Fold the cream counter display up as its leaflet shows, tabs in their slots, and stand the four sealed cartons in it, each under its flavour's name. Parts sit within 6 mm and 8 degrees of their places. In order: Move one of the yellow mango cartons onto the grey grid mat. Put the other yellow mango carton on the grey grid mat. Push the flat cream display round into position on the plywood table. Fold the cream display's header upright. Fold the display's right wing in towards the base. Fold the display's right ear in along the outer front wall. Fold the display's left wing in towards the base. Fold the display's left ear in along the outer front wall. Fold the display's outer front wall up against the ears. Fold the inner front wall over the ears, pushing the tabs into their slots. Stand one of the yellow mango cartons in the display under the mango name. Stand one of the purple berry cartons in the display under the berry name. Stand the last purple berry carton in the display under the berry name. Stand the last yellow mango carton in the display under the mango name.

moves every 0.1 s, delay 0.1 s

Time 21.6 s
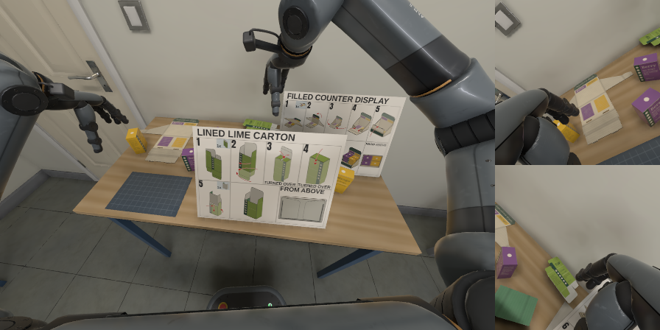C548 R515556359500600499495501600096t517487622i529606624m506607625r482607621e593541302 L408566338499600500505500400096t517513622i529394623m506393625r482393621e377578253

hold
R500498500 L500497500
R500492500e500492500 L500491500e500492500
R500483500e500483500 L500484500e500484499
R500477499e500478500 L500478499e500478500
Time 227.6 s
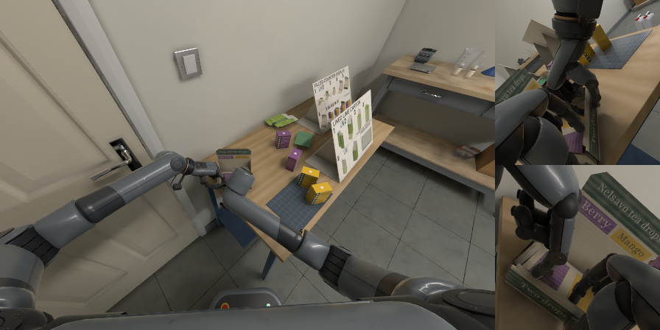C548 R488652354500600504499496600006t518531622i525563623m506544572r487540564e556618270 L463645354515599506408517466024t516482624i526425625m506456575r487459567e388587270

R500504500t500501500
hold
hold
R500504501498499500500e502498503
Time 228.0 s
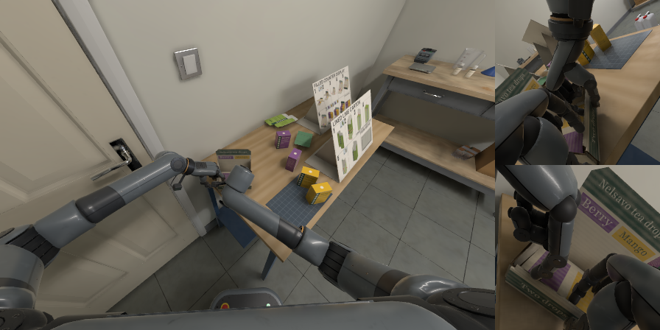C548 R488652354500600501500499600005t517532622i525563624m506544571r487540564e556617271 L463646354515599506408517466024t516482624i526426625m506456575r487459567e388587270

R500504501497499500500e504497507
R499504501497500499500e503496508
R499503501496500499500e502495509
R498503501495500500500e502495509
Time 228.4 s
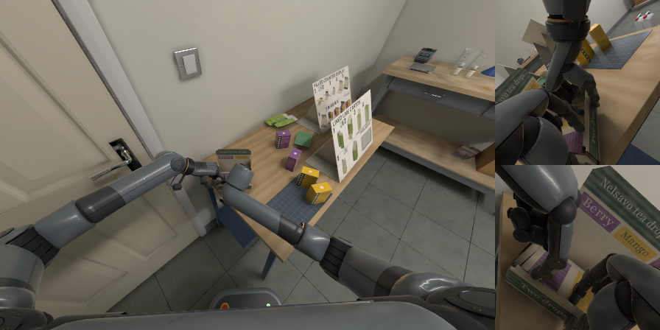C548 R488652354500600498500502600005t517532622i525563624m506544571r487540564e557616274 L463646354515599506408516466024t516482624i526426625m506456575r487459567e388587270

R498503501495499500500e502495509
R498503501495499500500e502495509
R498504501495499500500
R498504500494500500500e499496507
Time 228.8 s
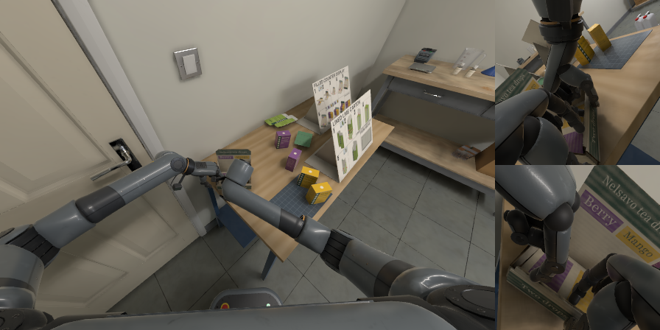C548 R488652355500600491500509600005t517531622i525563624m506544571r487540564e558614278 L463645354515599506408516466024t516482624i526426625m506456575r487459567e388587270

R498504500493500500500
R498505500492499500500 Li500501501
R498505500492499500500e498494508
R498505500493499500500e501492510
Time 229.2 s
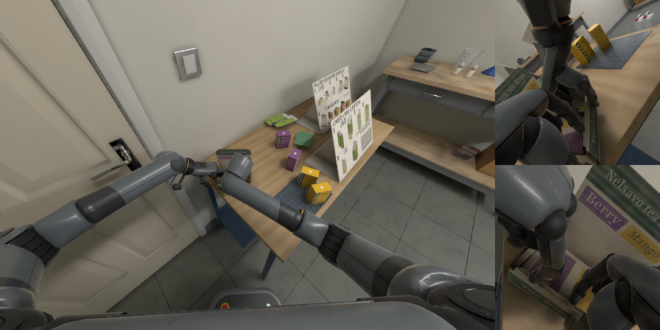C548 R488652355500598482500518598005t517531622i525563624m506544571r487540564e557612281 L463645354515599506408516466024t516482624i526426625m506456575r487459567e388587270

R498506500493499500500e500493509
R498506499494500500500e498496506
R498505499495500500500
hold
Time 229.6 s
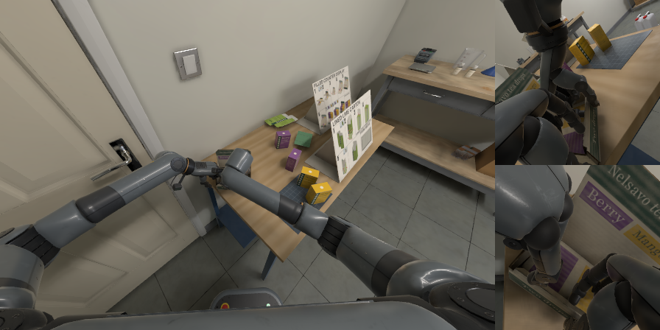C548 R488653355500597475500525597005t517531622i525562623m506544571r487540564e557609285 L463646354515599506408517466024t516482624i526426625m506456575r487459567e388587270

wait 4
L499509499
L499507499i500500499
L499506499
L499505499
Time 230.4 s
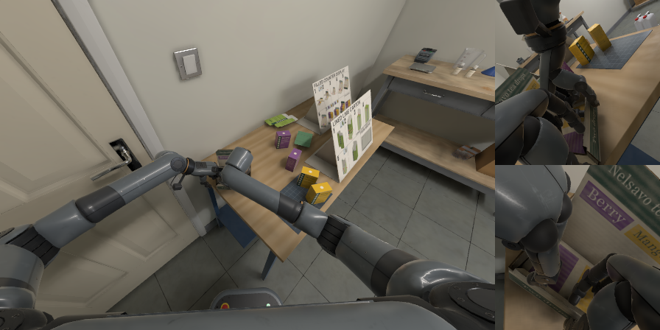C548 R488653354500596473500527596005t517531622i525562623m506544571r487540564e556609285 L463645354515599506408516465024t516482624i526426625m506456575r487459567e388586270

Li500501500
hold
Li500501501
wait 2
R500500501500500500500 Li500501500
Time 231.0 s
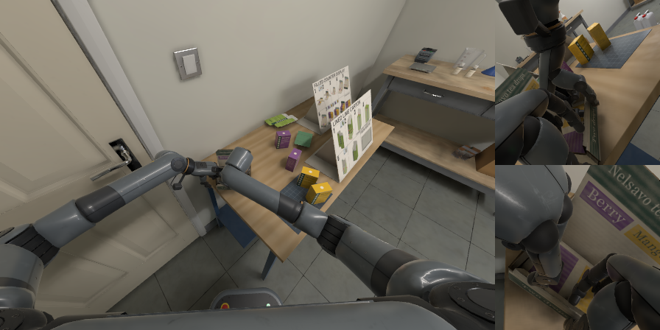C548 R488653354500596473500527596005t517531622i525562623m506544571r487540564e556609285 L463645353514599506407515465024t516482624i526425625m506456575r487459567e388586270

hold
Li500502500
R499502500t501505499i500497500
R500500500
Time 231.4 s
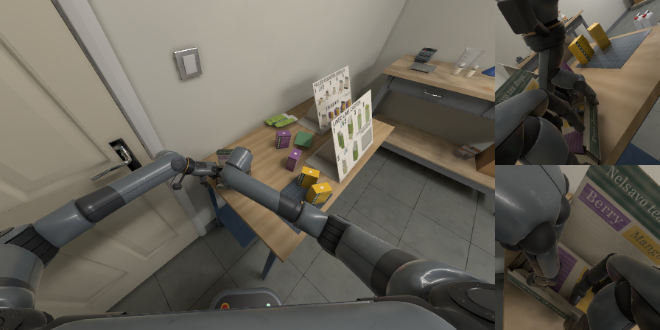C548 R488652354500596473500527596006t517530623i525562624m506544571r487540564e557609285 L463645353514599506407515465024t516482624i526425625m506456575r487459567e388586269

Ri500498500
Rt500507499i499496499r500501499 L499505498
Rt500508498i499494498m500500499
Rt500509498i499493498
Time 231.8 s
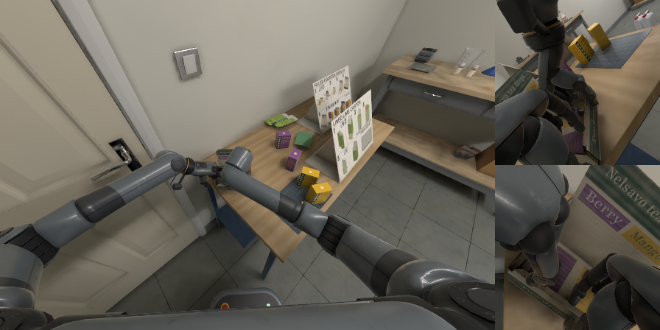C548 R488652354500596473500527596005t517531623i525562624m506544571r487541563e557609285 L463645353514599506407515465024t516482624i526425625m506456575r487459567e388586269

R500501501t501504499i500497499 Li500503500
Rt500499500i500501500m500500501r500499501
Rt500499500m500500501
Rt500498500i500502500
Rt500498500i500503501 Li500503500
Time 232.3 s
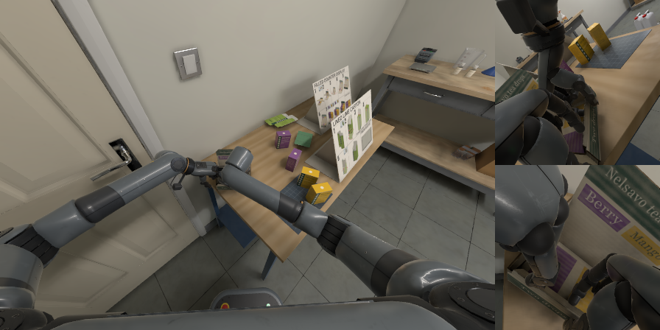C548 R488652355500596473500527596007t517530623i525562624m506544571r487540563e557609285 L463645353514599506407515465024t516482624i526425625m506456575r487459567e388586269

hold
Li500503500
Ri500502500
hold
